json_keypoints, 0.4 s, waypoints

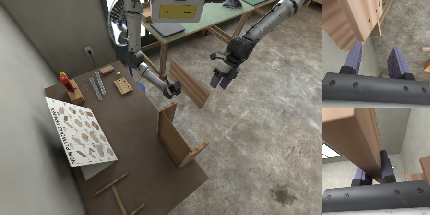R 431 -1 1036, 35 22 91, 50 -87 2, 18. L 568 138 1181, 32 -26 -91, -13 94 -32, 50. Base. Camera 1002 -194 1700, -53 9 -85, 8 100 5
{"right": {"points": [388.5, -27.1, 927.1, 421.2, 15.7, 1036.0, 440.2, -17.0, 1036.6]}, "left": {"points": [529.4, 169.7, 1289.9, 563.3, 171.2, 1169.5, 572.6, 105.6, 1191.7]}, "base": [0.0, 0.0, 0.000]}

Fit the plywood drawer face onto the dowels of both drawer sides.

{"right": {"points": [437.8, -1.0, 956.2, 474.9, 33.1, 1065.5, 484.9, 15.8, 1065.7]}, "left": {"points": [520.8, 71.8, 1331.1, 512.8, 97.6, 1209.1, 543.8, 35.2, 1213.8]}}
